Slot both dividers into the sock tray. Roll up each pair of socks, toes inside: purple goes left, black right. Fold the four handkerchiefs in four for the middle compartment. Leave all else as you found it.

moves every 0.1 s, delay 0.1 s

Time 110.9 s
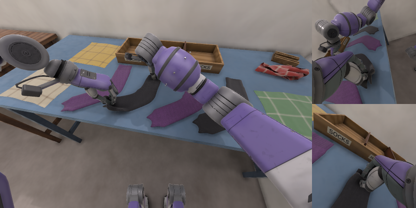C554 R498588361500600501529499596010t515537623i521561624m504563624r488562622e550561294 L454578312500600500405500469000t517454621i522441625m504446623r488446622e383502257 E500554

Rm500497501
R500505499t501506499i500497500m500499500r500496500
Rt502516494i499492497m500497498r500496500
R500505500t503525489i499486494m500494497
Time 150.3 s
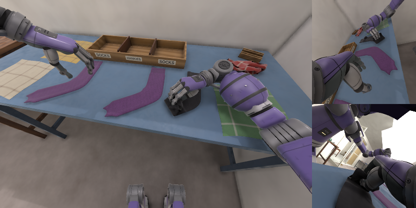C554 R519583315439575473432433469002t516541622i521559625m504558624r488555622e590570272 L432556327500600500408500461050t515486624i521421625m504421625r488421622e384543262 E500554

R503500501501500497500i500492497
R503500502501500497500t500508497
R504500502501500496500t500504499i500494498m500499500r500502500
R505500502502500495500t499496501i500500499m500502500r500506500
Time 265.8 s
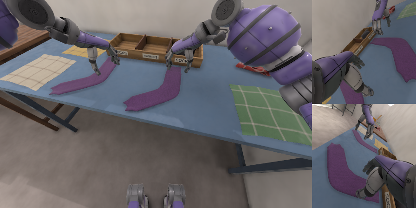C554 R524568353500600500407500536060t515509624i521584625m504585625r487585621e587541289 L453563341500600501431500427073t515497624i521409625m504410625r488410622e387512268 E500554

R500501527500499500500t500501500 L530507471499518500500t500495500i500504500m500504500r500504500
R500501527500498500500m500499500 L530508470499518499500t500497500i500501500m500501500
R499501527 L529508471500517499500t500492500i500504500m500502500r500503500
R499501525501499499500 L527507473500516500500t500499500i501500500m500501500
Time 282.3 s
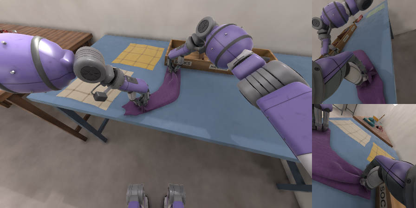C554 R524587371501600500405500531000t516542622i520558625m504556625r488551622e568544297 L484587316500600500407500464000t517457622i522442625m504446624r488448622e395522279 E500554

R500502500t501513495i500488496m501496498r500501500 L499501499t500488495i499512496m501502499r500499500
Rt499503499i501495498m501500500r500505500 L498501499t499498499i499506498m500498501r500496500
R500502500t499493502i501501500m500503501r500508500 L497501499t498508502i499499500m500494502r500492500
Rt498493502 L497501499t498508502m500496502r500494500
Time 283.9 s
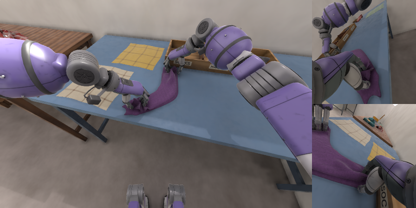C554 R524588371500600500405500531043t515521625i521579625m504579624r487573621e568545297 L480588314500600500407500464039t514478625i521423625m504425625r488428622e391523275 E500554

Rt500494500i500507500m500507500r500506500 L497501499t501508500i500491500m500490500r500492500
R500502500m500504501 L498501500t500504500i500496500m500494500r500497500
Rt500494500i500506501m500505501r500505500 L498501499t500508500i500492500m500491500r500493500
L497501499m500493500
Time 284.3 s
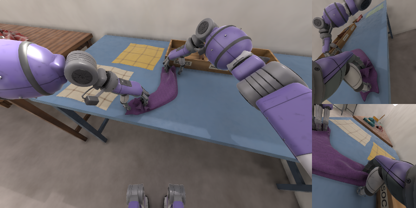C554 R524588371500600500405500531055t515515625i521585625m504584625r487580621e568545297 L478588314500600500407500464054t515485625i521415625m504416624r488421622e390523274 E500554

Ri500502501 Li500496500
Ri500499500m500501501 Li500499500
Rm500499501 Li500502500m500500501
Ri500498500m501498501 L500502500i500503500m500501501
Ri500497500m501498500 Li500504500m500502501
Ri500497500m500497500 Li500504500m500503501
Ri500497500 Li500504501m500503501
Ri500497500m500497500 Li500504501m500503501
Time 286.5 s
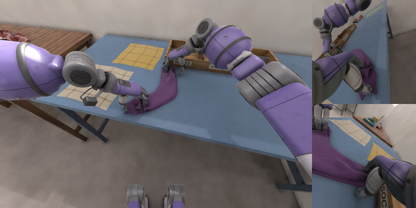C554 R524587371500600501405500531054t515512625i521581625m504581625r487582621e568545297 L478588314501600500407501464056t515489625i521418625m504418625r488418622e390523274 E500554

Rm499500500 L501491501500501501500t500495500i500503500m500502500r500506500
Ri500501500 L502488501t500498500m500503500r500502500
L504489502t500495500i500503500m500502500r500505500
L505492502t500489498i500506499m500504499r500504500
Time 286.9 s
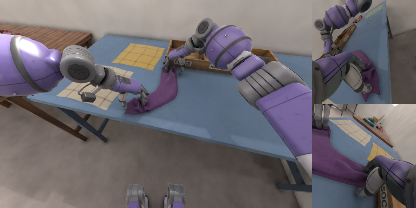C554 R524587371500600500405500531054t515512625i521581625m503581625r487582621e568545297 L479583314500600500407500465050t515486624i521421625m504421625r488422622e391521275 E500554

Rm501500500 L505495503t500499500i500501500m500501500r500503500
L505498503t500494500i500504500m500503500r500504500
L506499503t500501501i500502501r500501500
L507500503500500499500t500497500i500505500m500505500r500504500
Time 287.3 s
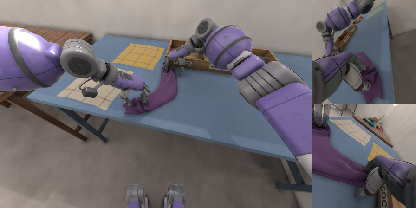C554 R524587371500600500405500531054t515512625i521581625m504581625r487582621e568545297 L481581315500600500407500464040t515479624i521425625m504424625r488427622e393520276 E500554

Ri501501500 L506500503t500498500i500504500m500504500
Rm500501501 L506500503t500496500i500506500m500505500r500505500
L506500503m500504500
Ri500501500 L505501502t500497500i500504500m500504500r500503500
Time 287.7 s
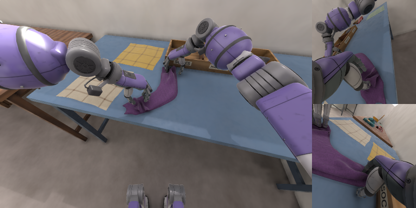C554 R524587371500600501405500531054t515512625i521581625m504581625r487582621e568545297 L484581316500600500406500465031t515476624i521431626m504429625r488431622e394520279 E500554

L504504502t500496500m500504500
L503507501t500496499i500503499m500501500r500500499
L501510500t500499500i500499500m500501500
L499510500i500499500r500499500e500503500
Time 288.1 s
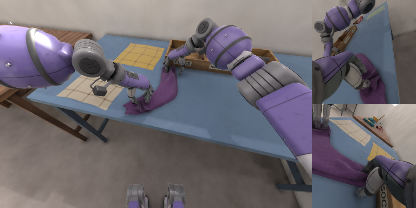C554 R524587371500600501405500531054t515512625i521581625m504581625r487582621e568545297 L485583317500600500406500465023t516472624i521435625m504433625r488433621e395522280 E500554

L499509500e500502500
L499507500t500501500i500499500m500499500e498501499
Ri499501500 Lt500501500i500499500e498501499
Li500499500
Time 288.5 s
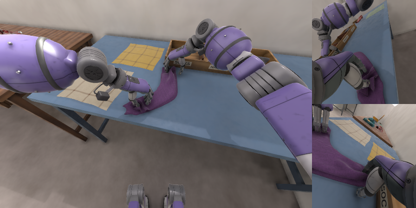C554 R524588371500600501405500531054t515512625i521581625m504581626r487582621e568545297 L485587317501600500407500464025t515473624i521433625m504433625r488432622e395523280 E500554

Rm500501500
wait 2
L500501500500500499500
L500501500501500498500
Ri500500501 L500501500501499498500
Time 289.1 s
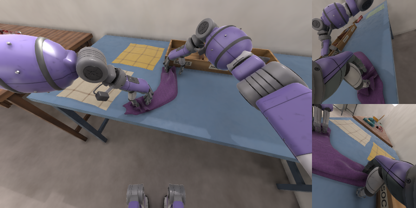C554 R524588371500600501405500531055t515512625i521582625m504582625r487582621e568545297 L485587316501600500407501464026t515474624i521433625m504432625r488432622e395523279 E500554

L500501501
Ri501500500m499500500 L500502501
L500502500t500501500
L500502500t500504500i500497500m500497500r500497500
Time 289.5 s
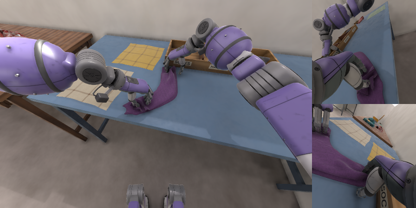C554 R524588371500600501405500531054t515512625i521581626m504582625r487582621e568545297 L485587317503600501407503464026t515474624i521433625m504432625r488432622e395524279 E500554

L499501500
L498501499t500506500i500496500m500497500r500496500
Rm501500500 L497501499t500507500i500494500m500496500r500496500
L497502499t500507501i500494500
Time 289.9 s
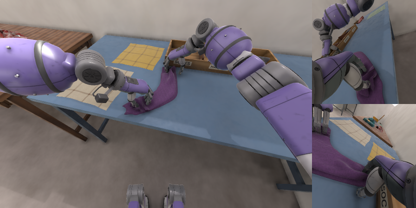C554 R524588371500600500405500531054t515512625i521582625m503581625r487582621e568545297 L485587316503600501407503464032t515477624i521430625m504430625r488429622e394524279 E500554

L497502499t500508501i500493500m500495500r500496500
L497501499t500508501i500494500m500495501r500496500
Rm500500501 L497501499t500510500i500493500m500493501r500495500
L497502499t500509500i500496500
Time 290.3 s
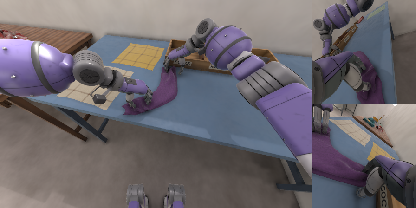C554 R524588371500600501405500531054t515512625i521582625m504582625r487582621e568545297 L483588316503600501407503464044t515482625i521422625m504424625r488424622e393524278 E500554

Ri500499500 L496502499t500510500i500497500m500493500r500496500
L496501499t500509499i500499500m500493499r500496500
L497501499t500511499i500497500m500492499r500495500
L497502499t500509499i500497500m500493499r500496500
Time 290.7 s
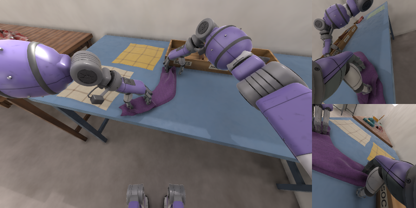C554 R524588371500600501405500531054t515512625i521581625m504581625r487582621e568545297 L482588316503600501407503464060t515492624i521418625m504416625r488418622e392524276 E500554

L497501499t500508500i500496500m500493500r500495500
L497501499t501508499i500494500m500492500r500494500
Ri499500500 L497501499t501507499i500494500
Rm500501500 L497502499t501504500i500495500
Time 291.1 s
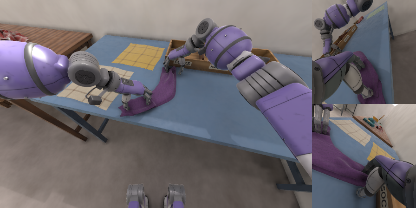C554 R524588371500600501405500531054t515512625i521581625m504581625r487582621e568545297 L481588315503600501407503464076t515501623i521412625m504407625r488411622e391524275 E500554

Lt500498501i500502500m500499500r500501500
Lt500486502i500508500m500505501r500505500
L500501500t501477501i500513500m500508501
Lt501474499i500514499m500509500
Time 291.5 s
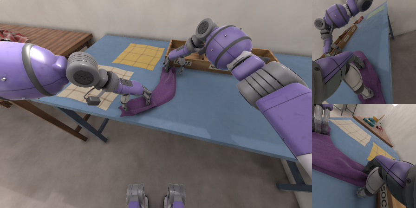C554 R524588371500600501405500531054t515512625i521581625m504581625r487582621e568545297 L480588315503600501407503464070t515497625i521415625m504408625r488413622e391524275 E500554

Lt501482498m500507499r500504500
Li500508499m500509499r500509500
Ri501500500 Lt500498499m500509500r500512500
Lt499502500i500503500r500510500
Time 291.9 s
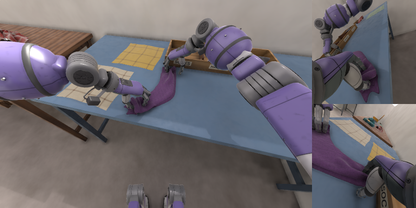C554 R524588371500600500405500531054t515512625i521581625m504581625r487582621e568545297 L480588315503600501407503464037t516475623i521428624m504418624r488421622e391524275 E500554

Lt499503501r500507500
Li500501501m500503500r500504500
Ri500500501 Li500502500m500503500r500503500
L500500500501500498500i500501500r500501500
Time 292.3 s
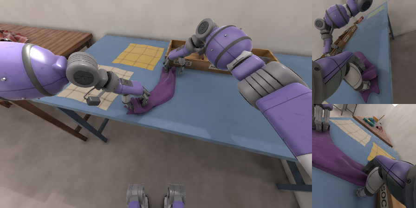C554 R524588371500600501405500531054t515512625i521581625m504582625r487582621e568545297 L480588315503600501407503464036t515477624i521429625m504422625r488430622e391524275 E500554

L500499500503500494500t500503500i500498500m500500501r500497500
L500497500504500490500t500506501i500493501m500498501r500492500
L501496500504500488500t500508501i500491501m500496501r500490500
Ri500500499 L501496501504501488500m500498500r500494500
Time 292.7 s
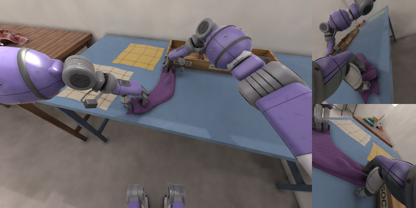C554 R524588371500600501405500531054t515512625i521581626m504582625r487582621e568545297 L480587315511599505407512464039t515479624i521428625m504423626r488427622e388526272 E500554

L501496500505501488500t500507500i500496500m500497500r500496500
L501497500504500490500
L501499500502500494500t500504500
Lt500502500
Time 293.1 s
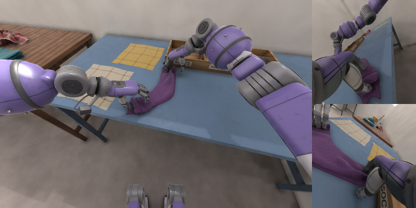C554 R524588371500600500405500531054t515512625i521581625m504581625r487582621e568545297 L482585315527596511411529466052t515487625i521420626m504420626r488420622e385529266 E500554

Ri499500500
hold
Lt501500500
hold
L499501500t501499500
Ri500500501 L498501499500499500500
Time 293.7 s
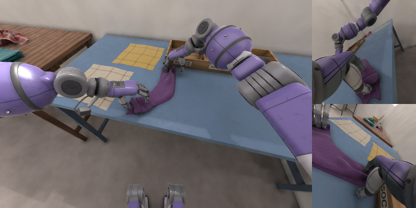C554 R524588371500600500405500531054t515512625i520581625m504581625r487582621e568545297 L482585315529595511411531466053t515488624i521420626m504419626r488420622e384530265 E500554

L497501497
L495501496500499500500
Ri501500500 L494502495500498500500t500500499
L494502494
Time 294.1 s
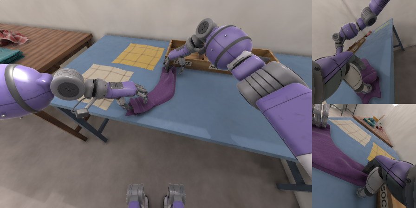C554 R524588371500600500405500531054t515512625i521581626m504581625r487582621e568545297 L480585313529595512412531464051t515486624i521420626m504419626r488420622e383530263 E500554

L495502493500498500500t500501500
L498502493500497500500
L500502492499497500500t500503501
L502502492499497500500t501504501
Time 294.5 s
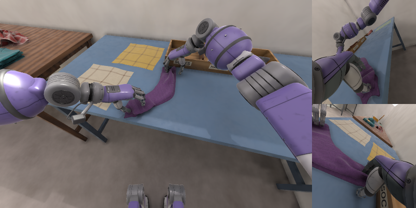C554 R524588371500600501405500531054t515512625i521581626m504581625r487582621e568545297 L478586311528595513413531462049t514484624i521420626m504419626r488420622e381530260 E500554

L504502492500496500500
Rm499500501 L505502492500496500500t502505501
L506502493500497500500t503505501
Ri500500499 L506501494500497500500
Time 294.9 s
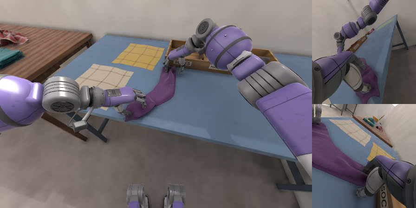C554 R524588371500600501405500531054t515512625i521581626m504581626r487582621e568545297 L480585307527595514415531457051t513485624i521420626m504419626r488420622e381531259 E500554

L505501494499497499500t504504500
Rm500501500 L504501495499498499500t504504500
L502502497500498500500
L502501499t503503500
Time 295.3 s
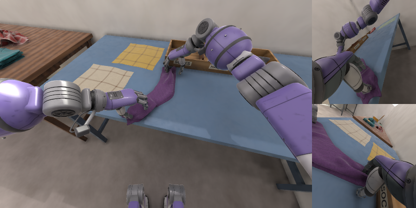C554 R524588371500600501405500531054t515512625i521581625m504581626r487582621e568545297 L482585305526595515417530454053t515487624i521420626m504419626r488420622e381532259 E500554

hold
hold
Ri499500501m501501500 L500501500499500500500t502502500
L501502501496499505500
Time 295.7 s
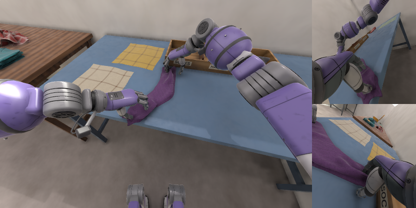C554 R524588371500600501405500531054t515512625i521582625m504581625r487582621e568545297 L482585305526595515417530453053t516488624i521420626m504419626r488420622e381533259 E500554

L502503502493498510500t501501500
L503504502492497513500
L503503502492497513500
L502503502492497513500
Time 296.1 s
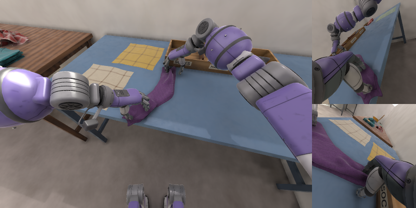C554 R524588371500600500405500531054t515512625i521581626m504582625r487582621e568545297 L482587305508600504415509448053t517488624i521420626m504419626r488420622e386531268 E500554

L502502502492498513500t499501501
L502501501495499508500t498499500
Ri501500500m500500501
Li500501500m500501500r500501500
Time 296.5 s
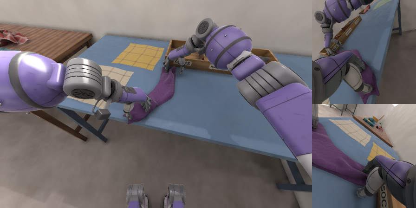C554 R524588371500600500405500531054t515512625i521581626m504582625r487582621e568545297 L482587305496600497416495446053t516488625i521420625m504419625r488420622e391529275 E500554

Lt500499500i500499500r500499500
Rm499501500
Lr500499500
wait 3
R500502500
hold
R500501498i499500500 L500501498
R500502496 L499501496i501499500
R501502494i500500499m501500500 L499501494
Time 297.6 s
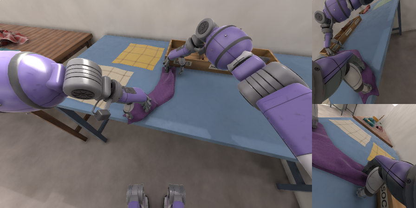C554 R524588371500600500405500531055t515512625i520581626m503582625r487582621e569545296 L482587304496600497416495446052t515487625i521419625m504420625r487419622e391529275 E500554

R501501492 L500501492
R500502491 L500501492m500501499
R500502491 L500501491
R500501491i500500501 L500500491
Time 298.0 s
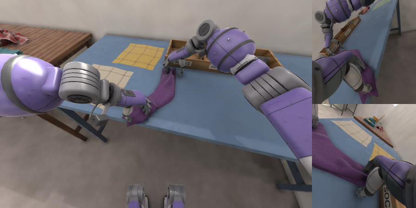C554 R524588367500600501405500531054t515512625i521581625m504582625r487582621e572547295 L482587301496600497416495446052t515487625i522419625m504420625r487419622e390529274 E500554

R500501492 L500500492i500501500
R501502492i500499501 L500501493
R500502493 L500501493i499501500m500500501
R500502494 L500500494
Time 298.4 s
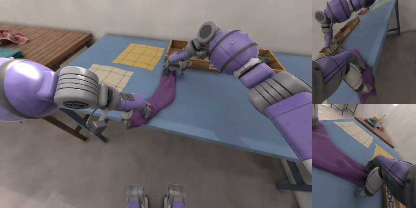C554 R524588364500600501405500531054t515512625i521582626m504582625r487582621e576549293 L482587298496600497416495446052t515487625i521420625m504420624r487419622e390530273 E500554

R501502496 L500500497m501499501
R501501497 L500501499
hold
R500502500
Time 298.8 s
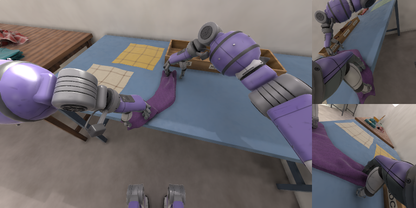C554 R524588363500600500405500531054t515512625i521581626m504582625r487582621e578550292 L482587297496600497416495446052t515487625i521420625m505420625r487419622e389530273 E500554

hold
Rm500499501
Ri500500499 Lm499500500
L500501499
R500501498 L499501498i501500500
R499501497i501500500 L499501497
R498502496 L498501496
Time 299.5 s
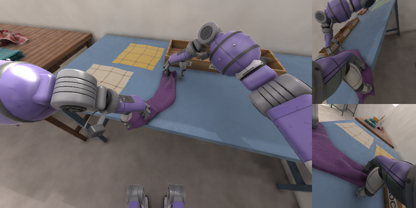C554 R524587362500600500405500531054t515512625i521581625m504581626r487582621e578550292 L482587296496600497416495446052t515487625i521420625m504420625r487419622e389530272 E500554

R498502494m500501500 L497500494
R498501493 L497501494
R498502494 L498501495m501500500
R498502495i500500501m500501500 L499501497
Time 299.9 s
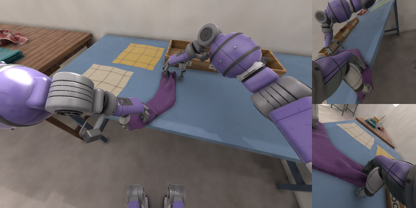C554 R523588359500600501405500531054t515512625i522581625m504581626r487582621e580551291 L481587293496600497416495446052t515487625i521420625m504419625r487419622e388530270 E500554

R499501497i499500501 L499501499i499500500
Rm500501500
hold
hold
Li500501500
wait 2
R500500500 L500500500m499500500
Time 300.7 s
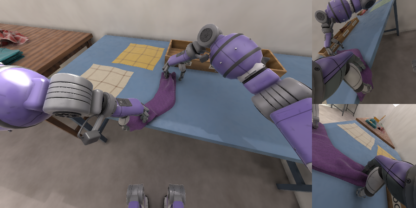C554 R522587359500600500405500531054t515512625i521581626m504582625r487582621e580551290 L480587293496600497416495446052t515487625i521420625m504419625r488419622e387530270 E500554

R501493499i500500499 L501498501
R502484497500501500500 L501495502
R503474494499502501500 L502491503501499499500
R505470490499503501500i500501500r500501500 L502488504t500501500i500499500
